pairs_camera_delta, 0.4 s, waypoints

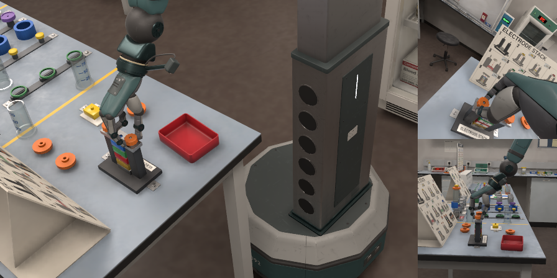R -165 -3 1248, 20 79 58, -78 49 -40, 9, tips 20 30 124, 15 64 125, 6 44 67. Base. Camera 1826, -10 -72 -69

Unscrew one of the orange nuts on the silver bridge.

position x=+1 y=+1 z=-3 rotation rx=+7.9 ry=-25.2 rz=-7.4 grip=-9 thumb thumb_x=+0 thumb_y=+44 thumb_z=-23 index index_x=+8 index_y=-39 index_z=-22 middle middle_x=+0 middle_y=+1 middle_z=-4 | base forward=+0 left=+0 turn_left=+0.0
